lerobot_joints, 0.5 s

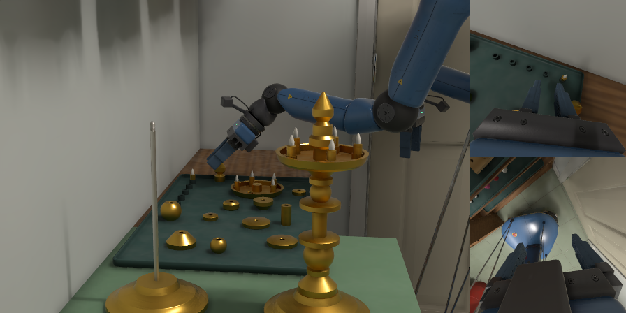R joints 0 -26 132 0 -106 0, 272 -215 843, 0 0 -100, 0 -100 0, 94. L joints -10 15 82 -32 -64 -131, 653 225 855, 59 39 -71, 54 -84 0, 29. Torso joints 693. Base. Camera -180 1589 1230, 48 -85 -22, -87 -49 0
{"right_j1.pos": -0.1, "right_j2.pos": -25.7, "right_j3.pos": 131.7, "right_j4.pos": 0.0, "right_j5.pos": -106.0, "right_j6.pos": 0.1, "right_grip.pos": 100, "left_j1.pos": -9.9, "left_j2.pos": 14.7, "left_j3.pos": 81.5, "left_j4.pos": -32.4, "left_j5.pos": -64.1, "left_j6.pos": -131.3, "left_grip.pos": 31, "t1.pos": 692.9, "forward.pos": 0.0, "left.pos": 0.0, "turn_left.pos": 0.0}

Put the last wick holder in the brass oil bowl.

{"right_j1.pos": -0.1, "right_j2.pos": -25.7, "right_j3.pos": 131.8, "right_j4.pos": 0.0, "right_j5.pos": -106.0, "right_j6.pos": 0.1, "right_grip.pos": 100, "left_j1.pos": -6.0, "left_j2.pos": 23.3, "left_j3.pos": 69.4, "left_j4.pos": -22.9, "left_j5.pos": -53.1, "left_j6.pos": -146.6, "left_grip.pos": 31, "t1.pos": 692.8, "forward.pos": 0.1, "left.pos": 0.0, "turn_left.pos": 0.0}
